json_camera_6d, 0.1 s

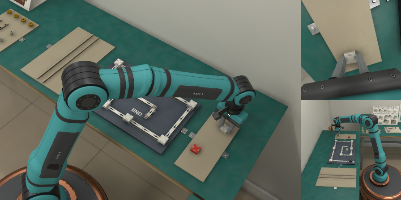R 297 108 1436, -7 63 77, -72 -57 40, 29. Camera 1179, 7 -63 -78
{"arm": {"position": [0.297, 0.108, 1.436], "rotation": [-0.690, 0.531, -0.492, -0.720, -0.568, 0.398], "gripper": 0.029}}

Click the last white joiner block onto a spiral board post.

{"arm": {"position": [0.299, 0.102, 1.428], "rotation": [-0.690, 0.532, -0.491, -0.721, -0.567, 0.398], "gripper": 0.000}}
